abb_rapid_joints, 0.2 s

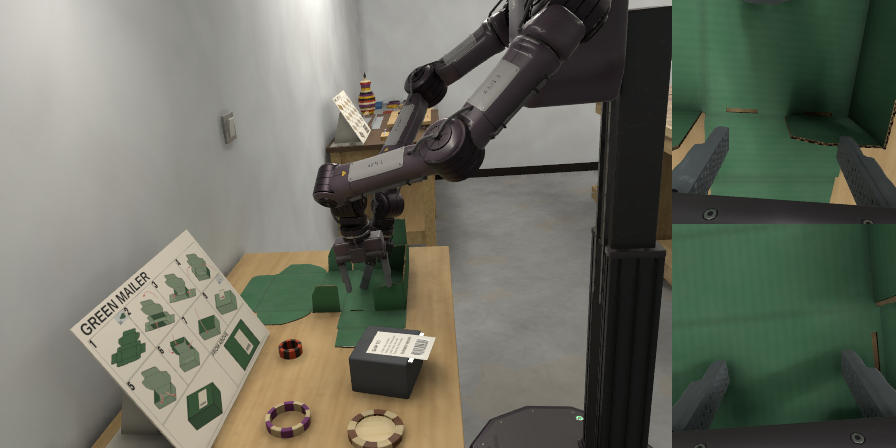R joints 60 9 -116 61 -36 -28 139, 507 -43 19, 34 0 -94, 1 -100 0, 88. L joints 42 16 -54 53 -78 -41 20, 478 117 75, -12 -4 -99, -99 -1 12, 84. Torso joints 929. Base. Camera 301 1274 639, 19 -92 -33, -98 -16 -11
T_ROB_R: MoveAbsJ [60.2,9.3,-116.1,61.5,-36.3,-28.3,139.2], vmax, fine, tool0;
T_ROB_R: g_MoveTo 87.8;
T_ROB_L: MoveAbsJ [42.0,15.8,-53.8,53.1,-77.9,-41.0,20.0], vmax, fine, tool0;
T_ROB_L: g_MoveTo 84.4;
Set_torso [929.2];
Set_base [0.0,0.0,0.0];

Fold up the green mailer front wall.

T_ROB_R: MoveAbsJ [64.4,12.4,-114.2,70.8,-42.9,-29.9,143.7], vmax, fine, tool0;
T_ROB_L: MoveAbsJ [40.8,16.6,-54.4,54.6,-75.6,-41.5,19.6], vmax, fine, tool0;
T_ROB_L: g_MoveTo 83.7;
Set_torso [930.4];
